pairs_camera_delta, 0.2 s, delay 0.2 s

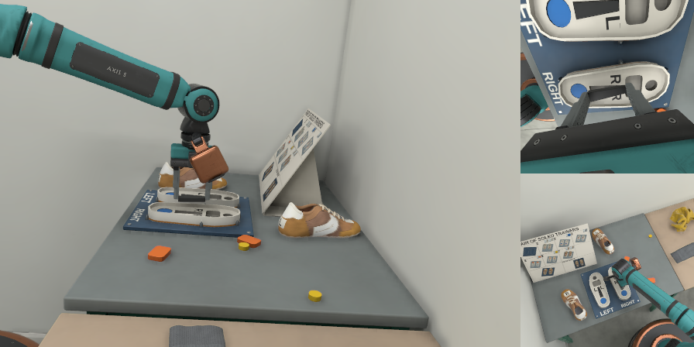R -168 51 1049, -10 96 25, 97 4 22, 65. Camera 394, 10 -96 -24

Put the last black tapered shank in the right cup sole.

position x=-5 y=+17 z=-7 rotation rx=-1.1 ry=+7.3 rz=+2.1 grip=-10
